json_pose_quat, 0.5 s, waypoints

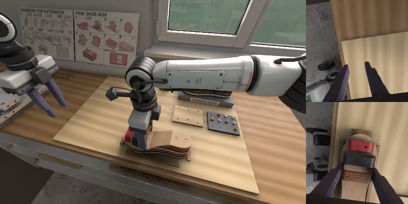R 387 85 68, 0 0 -100, 100 -6 0, 71. L 386 399 152, 0 0 -100, 100 -6 0, 40. Base. Camera 148 14 482, 70 13 -70, 19 -98 0
{"right": {"position": [0.387, 0.085, 0.068], "rotation": [0.000, -0.727, -0.686, -0.001], "gripper": 0.071}, "left": {"position": [0.386, 0.399, 0.152], "rotation": [0.000, 0.727, 0.687, 0.001], "gripper": 0.040}, "base": [0.000, 0.000, 0.000]}

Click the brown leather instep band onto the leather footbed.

{"right": {"position": [0.387, 0.085, 0.051], "rotation": [-0.002, -0.728, -0.685, 0.002], "gripper": 0.061}, "left": {"position": [0.387, 0.399, 0.151], "rotation": [-0.001, 0.726, 0.688, 0.002]}, "base": [-0.001, 0.000, 0.000]}
